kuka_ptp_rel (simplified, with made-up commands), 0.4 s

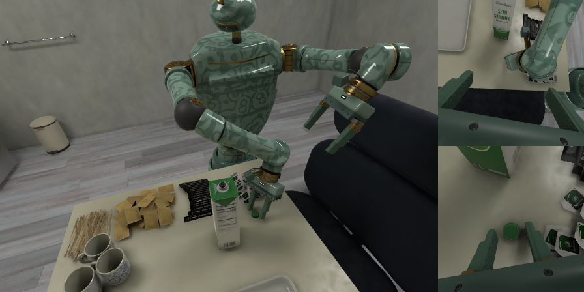R joints 101 7 -120 83 -134 96 -63, 544 -103 19, 21 -39 -90, -90 -43 -2, 42. L joints 108 25 -79 71 -94 100 -81, 584 51 303, -9 -55 -83, -99 15 0, 110. Torso joints 241. Camera 985 -316 633, -80 19 -57, 28 96 -8

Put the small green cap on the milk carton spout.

R: PTP_REL {A1 -2.57, A2 9.51, A3 8.19, A4 1.34, A5 8.19, A6 -8.21, A7 -7.07}
L: PTP_REL {A1 -0.02, A2 0.08, A3 0.01, A4 0.03, A5 0.02, A6 0.01, A7 -0.05}
